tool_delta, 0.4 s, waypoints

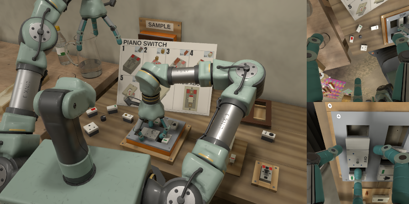R -31 643 685, -2 100 1, 82 1 58, 67, tips 0 -44 147, 38 22 146, -32 19 146. L -219 367 896, 0 100 0, 97 0 -23, 142, tips 0 82 147, 71 -41 147, -71 -41 147. Base. Camera 707, -2 59 80, 100 4 0

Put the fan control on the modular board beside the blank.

R498500485500500500474t500517500i487492500m511493501 L500502500500500500500 B500500500
